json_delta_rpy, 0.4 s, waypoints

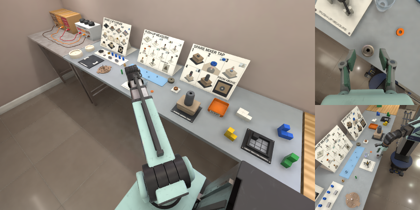R 558 -391 75, 22 -29 -93, -79 -61 0, 56. Camera 2 108 742, 39 -53 -75, -80 -60 0

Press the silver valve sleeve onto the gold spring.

{"arm": {"position": {"x": 0.7, "y": -3.0, "z": -19.5}, "rotation": {"roll": 0.1, "pitch": 0.1, "yaw": 0.0}}}
